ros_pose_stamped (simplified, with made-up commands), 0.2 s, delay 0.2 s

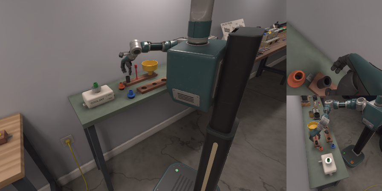R 599 -187 919, 1 0 -100, 98 -21 1, 46, tips 15 16 124, 23 77 126, 6 78 125, -10 40 66, -21 39 59. Base. Camera -144 574 1389, 53 -66 -54, -80 -59 -6
pose: {position: {x: 0.5986, y: -0.1869, z: 0.9193}, orientation: {x: 0.777, y: 0.630, z: 0.002, w: 0.002}}
gripper: {position: 0.0462}
thumb: {thumb_x: 0.0147, thumb_y: 0.0163, thumb_z: 0.1243}
index: {index_x: 0.0234, index_y: 0.0774, index_z: 0.1257}
middle: {middle_x: 0.0062, middle_y: 0.0776, middle_z: 0.1254}
ring: {ring_x: -0.0096, ring_y: 0.0402, ring_z: 0.0661}
little: {little_x: -0.0214, little_y: 0.0390, little_z: 0.0594}
base: {forward: 0.0000, left: 0.0000, turn_left: 0.000}

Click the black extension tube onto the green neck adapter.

pose: {position: {x: 0.5981, y: -0.1873, z: 0.8919}, orientation: {x: 0.780, y: 0.626, z: 0.002, w: 0.001}}
thumb: {thumb_x: 0.0148, thumb_y: 0.0160, thumb_z: 0.1243}
index: {index_x: 0.0234, index_y: 0.0777, index_z: 0.1257}
middle: {middle_x: 0.0062, middle_y: 0.0771, middle_z: 0.1255}
ring: {ring_x: -0.0096, ring_y: 0.0403, ring_z: 0.0655}
little: {little_x: -0.0211, little_y: 0.0390, little_z: 0.0591}
base: {forward: 0.0000, left: -0.0001, turn_left: 0.000}
